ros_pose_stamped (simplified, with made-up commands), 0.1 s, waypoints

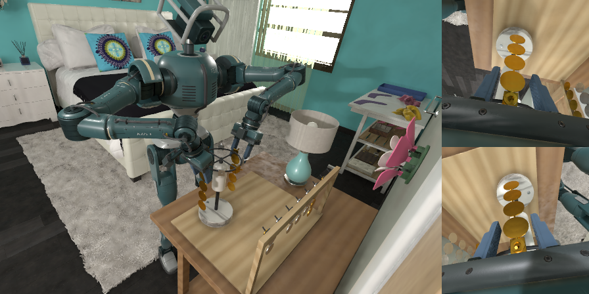R 417 -191 256, -4 34 -94, -99 -11 0, 50. L 399 -9 257, 4 -35 -94, 99 11 0, 50. Base. Camera 923 -577 750, -64 58 -51, 63 77 9
right_pose: {position: {x: 0.4170, y: -0.1915, z: 0.2558}, orientation: {x: -0.732, y: 0.658, z: 0.131, w: 0.114}}
right_gripper: {position: 0.0499}
left_pose: {position: {x: 0.3994, y: -0.0090, z: 0.2571}, orientation: {x: 0.657, y: 0.733, z: -0.119, w: 0.133}}
left_gripper: {position: 0.0499}
base: {forward: 0.0000, left: 0.0000, turn_left: 0.000}

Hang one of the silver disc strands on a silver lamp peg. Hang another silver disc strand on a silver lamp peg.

right_pose: {position: {x: 0.4186, y: -0.2036, z: 0.2630}, orientation: {x: -0.731, y: 0.660, z: 0.131, w: 0.116}}
right_gripper: {position: 0.0507}
left_pose: {position: {x: 0.3977, y: 0.0038, z: 0.2648}, orientation: {x: 0.657, y: 0.732, z: -0.120, w: 0.132}}
left_gripper: {position: 0.0506}
base: {forward: -0.0002, left: -0.0006, turn_left: -0.001}
